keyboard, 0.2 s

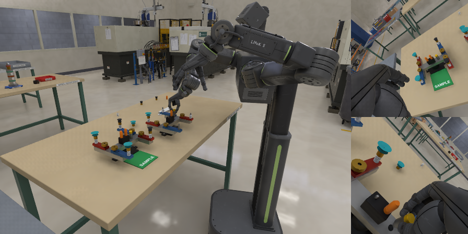R -9 412 1171, -2 100 2, -90 -2 44, 8, tips 13 27 104, 20 46 105, 5 48 105, -9 36 47, -18 35 43. L 52 172 736, 0 100 0, 98 0 -20, 81, tips 13 10 103, 18 -89 104, 3 -89 105, -11 -90 102, -24 -88 86. Base. Camera 521, 0 36 93, 100 0 0

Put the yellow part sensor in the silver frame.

R> f4 s1 l1 x8
